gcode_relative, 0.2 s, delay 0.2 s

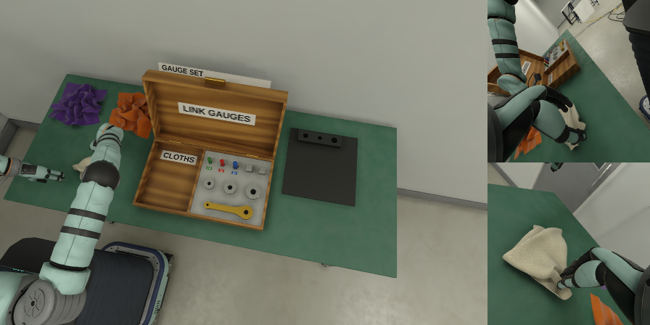R 538 -8 34, 0 0 -100, 0 100 0, 0, tips 13 31 106, 18 43 106, 3 42 107. L 373 85 128, 0 0 -100, -29 96 0, 46, tips 12 -10 105, 17 -69 106, 3 -68 105. Base. Camera 200 -653 1107, 35 7 -93, 19 -98 0

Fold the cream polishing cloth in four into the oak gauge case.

T1 G91 G1 X-4.6 Y-8.9 Z-0.3
T2 G91 G1 X1.6 Y-6.9 Z-3.1 A0.0 B0.1 C-3.6 S46.3
